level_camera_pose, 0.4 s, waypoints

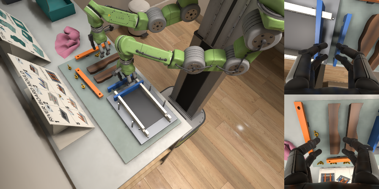R -170 846 791, 1 100 -1, 61 -1 -79, 58, tips 18 -37 147, 18 37 147, -18 37 146, -18 -37 146. L -21 880 626, 1 100 -1, -73 1 68, 20, tips 18 18 147, 18 -18 146, -18 -18 147, -18 18 147. Base. Camera 1789, 6 85 52, 100 -7 0
R457712448501600499561499421058t500500500i500500500m500500500r500500500 L495720406501600499427501568020t500500500i500500500m500500500r500500500 B500500500

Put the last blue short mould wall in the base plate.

R452711454500600499561499420059t500499500 L489723411500600500439500579019r500499500
